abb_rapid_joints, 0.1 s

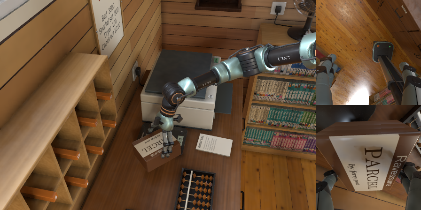R joints -3 57 79 -117 60 79, 477 -580 124, 36 1 -93, -1 100 1, 114, tips 0 -67 146, 12 65 147, -12 64 147. L joints 13 121 139 -59 77 -49, 315 325 462, 0 0 -100, 0 -100 0, 126, tips 0 75 145, 12 -74 147, -12 -74 147. Torso joints 897. Camera 886 135 1026, -39 -66 -65, -85 53 -3
T_ROB_R: MoveAbsJ [-3.2,56.9,78.9,-117.3,60.3,78.8], vmax, fine, tool0;
T_ROB_R: g_MoveTo 114.2;
T_ROB_R: Set_thumb [0.0,-66.7,146.3];
T_ROB_R: Set_index [11.5,64.8,146.6];
T_ROB_R: Set_middle [-11.5,64.4,146.9];
T_ROB_L: MoveAbsJ [12.9,121.3,138.7,-59.0,76.6,-48.7], vmax, fine, tool0;
T_ROB_L: g_MoveTo 126.1;
T_ROB_L: Set_thumb [0.0,75.1,145.4];
T_ROB_L: Set_index [11.5,-74.1,146.5];
T_ROB_L: Set_middle [-11.5,-74.1,146.5];
Set_torso [897.4];

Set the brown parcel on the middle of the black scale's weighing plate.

T_ROB_R: MoveAbsJ [-6.0,59.1,79.5,-119.0,57.7,89.4], vmax, fine, tool0;
T_ROB_R: g_MoveTo 99.3;
T_ROB_R: Set_thumb [0.0,-34.1,149.2];
T_ROB_R: Set_index [11.5,38.5,149.4];
T_ROB_R: Set_middle [-11.5,35.1,148.8];
T_ROB_L: MoveAbsJ [13.2,120.4,138.7,-59.4,77.3,-48.3], vmax, fine, tool0;
